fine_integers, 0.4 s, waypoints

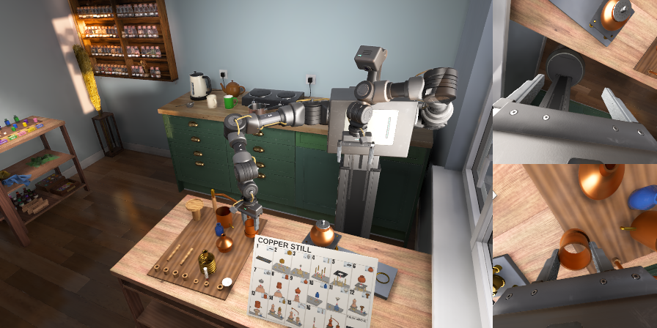R 465 -485 101, 1 0 -100, -40 -92 0, 54. L 310 -62 385, 0 0 -100, 0 -100 0, 110. Base. Camera 1532 -152 1079, -82 -25 -51, -25 96 -7
46453,-48512,10079,-30735,6358,-119,5386,31027,-6246,38545,-31408,-2,7,11000,0,0,0

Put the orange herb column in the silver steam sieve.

47930,-35330,19692,-30764,6352,-41,4387,31072,-6200,38533,-31415,-2,7,11000,-2,0,4
